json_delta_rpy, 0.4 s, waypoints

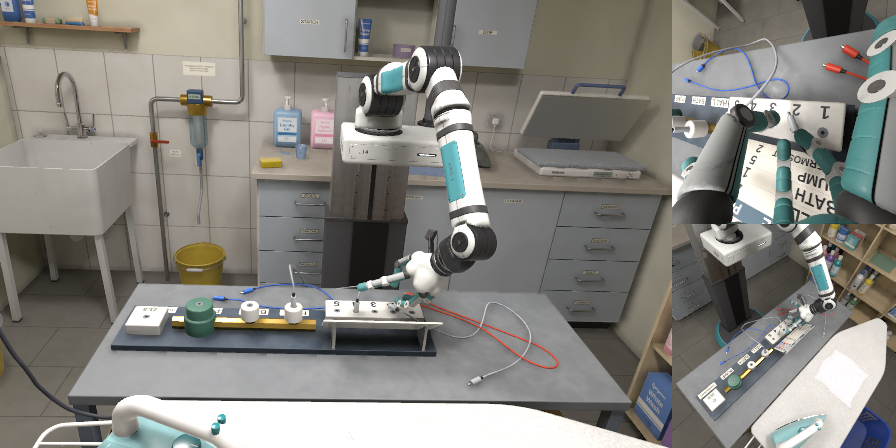R 545 25 107, -48 -43 -76, 63 44 -64, 27, tips 0 -21 147, 113 -36 129, 12 17 147, -13 17 146, -111 -36 131. Base. Camera 1527 -186 706, -91 5 -40, 3 100 6

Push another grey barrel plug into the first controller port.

{"arm": {"position": {"x": 2.9, "y": -0.2, "z": -30.1}, "rotation": {"roll": 1.0, "pitch": 0.7, "yaw": -1.6}, "thumb": {"thumb_x": 0.0, "thumb_y": 0.3, "thumb_z": 0.4}, "index": {"index_x": 0.6, "index_y": -0.3, "index_z": -0.8}, "middle": {"middle_x": -0.1, "middle_y": 0.0, "middle_z": 0.0}, "ring": {"ring_x": 0.0, "ring_y": -0.1, "ring_z": 0.0}, "little": {"little_x": -2.2, "little_y": -0.8, "little_z": -2.3}}, "base": {"forward": -0.1, "left": -0.1, "turn_left": 0.0}}
